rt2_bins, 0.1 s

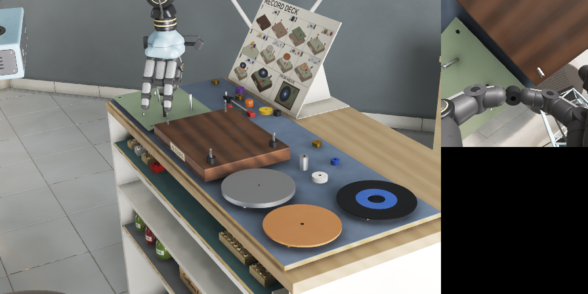R 531 116 129, -1 -3 -100, -51 -86 3, 16, tips 0 -22 157, 30 95 176, 0 17 159, -30 101 174. Base. Camera 290 -1661 795, 19 89 -42, 97 -22 -4

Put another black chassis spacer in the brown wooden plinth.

0 123 118 122 128 128 120 253 128 128 128 128 128 128 128 128 128 128 128 128 128 128 128
